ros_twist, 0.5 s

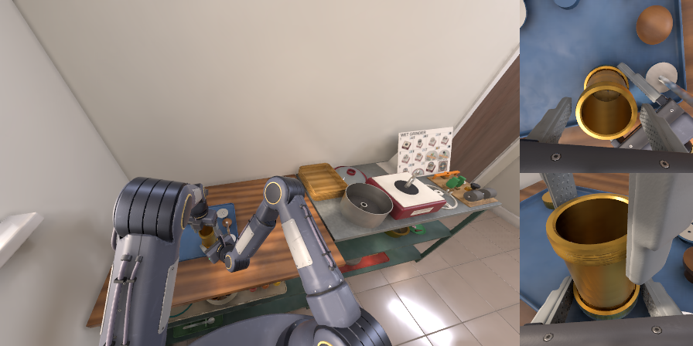R 502 113 22, 71 51 -49, 58 -82 0, 71. L 504 115 101, 0 0 -100, -33 -95 0, 78. Base. Camera 57 -18 755, 75 -16 -64, -21 -98 0

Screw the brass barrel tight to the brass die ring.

right_twist: {linear: {x: 0.000, y: 0.000, z: 0.000}, angular: {x: 0.00, y: 0.00, z: 0.00}}
right_gripper: {position: 0.058}
left_twist: {linear: {x: 0.000, y: 0.000, z: 0.000}, angular: {x: 0.00, y: 0.00, z: 0.00}}
left_gripper: {position: 0.052}
cmd_vel: {linear: {x: 0.000, y: 0.000}, angular: {z: 0.000}}
